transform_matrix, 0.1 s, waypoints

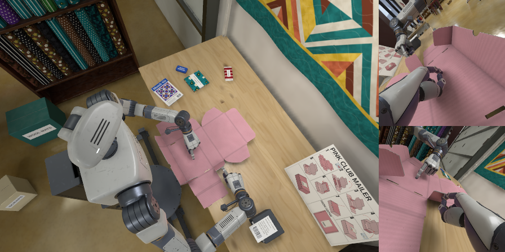R 468 -212 843, 6 33 -94, 17 93 33, 0, tips 33 78 95, 29 111 121, 5 41 64, -10 38 59, -22 37 54. L 364 41 807, 0 -5 -100, -5 100 -5, 0, tips 33 -78 94, 29 -109 121, 6 -41 64, -10 -38 59, -22 -37 55. Base. Camera 216 -315 2021, 15 37 -92, 90 -43 -2
right matrix: -0.984 0.169 0.062 0.468 0.180 0.927 0.328 -0.212 -0.002 0.334 -0.943 0.843; gripper: 0.000; thumb: 0.033 0.078 0.095; index: 0.029 0.111 0.121; middle: 0.005 0.041 0.064; ring: -0.010 0.038 0.059; little: -0.022 0.037 0.054
left matrix: -0.999 -0.047 0.000 0.364 -0.047 0.997 -0.053 0.041 0.003 -0.053 -0.999 0.807; gripper: 0.000; thumb: 0.033 -0.078 0.094; index: 0.029 -0.109 0.121; middle: 0.006 -0.041 0.064; ring: -0.010 -0.038 0.059; little: -0.022 -0.037 0.055
base: 0.000 0.000 0.000

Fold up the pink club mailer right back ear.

right matrix: -0.985 0.169 0.046 0.464 0.175 0.950 0.257 -0.180 -0.001 0.262 -0.965 0.853; thumb: 0.033 0.079 0.095; index: 0.030 0.115 0.120; little: -0.022 0.038 0.054
left matrix: -0.999 -0.039 -0.002 0.363 -0.039 0.999 0.002 0.045 0.002 0.002 -1.000 0.796; thumb: 0.034 -0.078 0.095; index: 0.028 -0.095 0.125; little: -0.022 -0.038 0.055
